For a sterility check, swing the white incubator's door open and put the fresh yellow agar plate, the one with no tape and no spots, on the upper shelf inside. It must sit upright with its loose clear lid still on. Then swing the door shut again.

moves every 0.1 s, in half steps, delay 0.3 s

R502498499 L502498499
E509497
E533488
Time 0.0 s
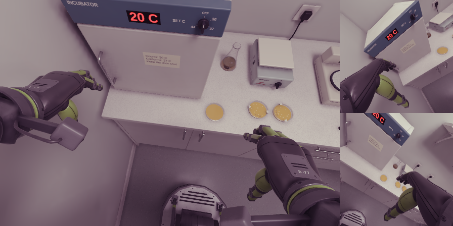C568 R541592259500600499514501599096t515488623i521606624m504606625r487607622l472604602e613561225 L457584285500600500485500401096t515512623i521394624m504394625r487393622l472396602e431577204

E567475
E599463
E622455
E629453
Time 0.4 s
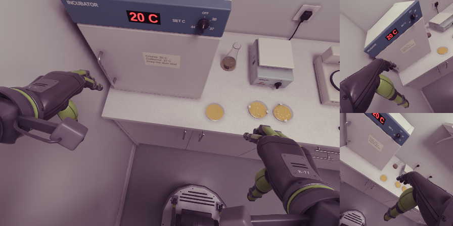C568 R541592259500600499514501599096t515488623i521606624m504606625r487607622l472604602e613561225 L457584285500600500485500401096t515512623i521394624m504394625r487393622l472396602e431577204

E621456
E598464
E563477
hold
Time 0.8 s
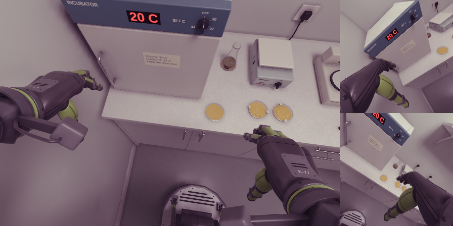C568 R541592259500600499514501599096t515488623i521606624m504606625r487607622l472604602e613561225 L457584285500600500485499401096t515512623i521394624m504394625r487393622l472396602e431577204

hold
hold
hold
hold
